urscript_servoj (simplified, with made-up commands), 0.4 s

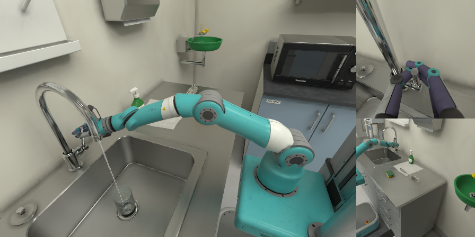R joints -12 58 54 119 13 -39, 774 194 1038, 89 37 -27, 38 -93 0, 0, tips 0 9 115, 10 -10 117, -10 -5 119. Torso joints 524. Camera 235 493 1429, 33 -76 -57, -92 -38 -2
servoj([-0.2135, 1.0065, 0.9484, 2.0753, 0.2314, -0.6762])
rq_move(255)
set_thumb([0.000, 0.009, 0.115])
set_index([0.010, -0.010, 0.117])
set_middle([-0.010, -0.005, 0.119])
set_torso([0.524])

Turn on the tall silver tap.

servoj([-0.2115, 1.0217, 0.9168, 1.9855, 0.2240, -0.5797])
set_thumb([0.000, 0.007, 0.114])
set_index([0.010, -0.009, 0.116])
set_middle([-0.010, -0.003, 0.119])
